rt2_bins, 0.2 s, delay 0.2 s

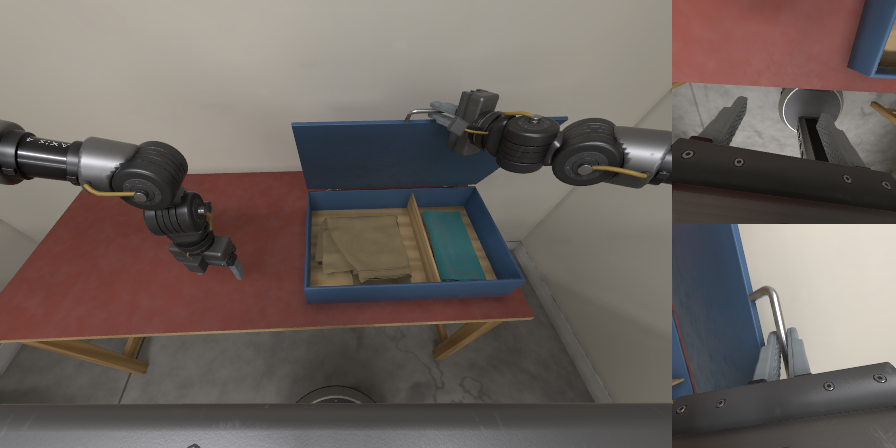R 676 -220 511, 87 45 -19, 21 0 98, 10. L 413 271 261, 0 0 -100, -13 -99 0, 84. Base. Head 0 52. Camera 124 1 809, 62 0 -79, 0 -100 0

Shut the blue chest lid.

0 116 128 121 128 128 128 239 128 128 128 128 128 128 60 128 128 128 128 128
